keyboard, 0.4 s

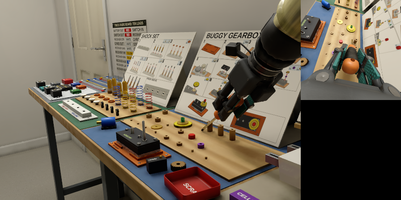R 171 193 678, -27 71 65, 92 0 38, 31. Camera 291, -1 24 97, 100 6 0

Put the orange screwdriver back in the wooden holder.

> d7 f26 s15 k15 l6 x4
